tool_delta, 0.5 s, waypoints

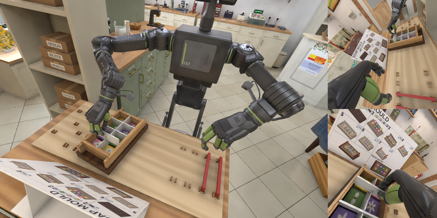R -211 525 451, -2 100 -5, -49 -5 -87, 0, tips 15 40 125, 24 53 126, 6 54 125, -10 43 56, -22 41 51. L 212 396 319, 0 100 0, 99 0 17, 60, tips 15 -9 125, 24 -84 125, 6 -84 126, -10 -40 66, -21 -39 59. Base. Camera 647, 6 64 77, 99 -10 0

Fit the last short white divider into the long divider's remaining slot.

R500498534t502512496i498492497m500494497r500500500l500500500 L500500500500500500501t500500500i500500500m500500500r500500500l500500500 B500500500
